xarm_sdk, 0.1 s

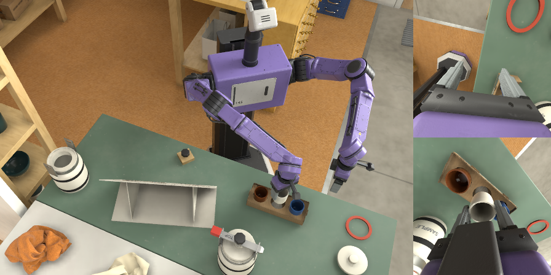R 574 -9 117, 0 0 -100, -25 97 0, 57. L 579 220 133, 0 0 -100, 81 -59 0, 82. Base. Camera 1218 -452 1485, -57 13 -81, 22 97 0
right.set_servo_cartesian([574.1, -9.2, 117.2, -180.0, -0.1, -165.7])
right.set_gripper_position(512)
left.set_servo_cartesian([579.3, 219.9, 133.0, 179.9, -0.1, 54.2])
left.set_gripper_position(745)
base.move(0.0, 0.0, 0.0)

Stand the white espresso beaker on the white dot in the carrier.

right.set_servo_cartesian([575.0, -9.9, 96.1, -179.9, -0.2, -165.8])
right.set_gripper_position(406)
left.set_servo_cartesian([579.3, 219.8, 133.0, 179.9, -0.1, 54.2])
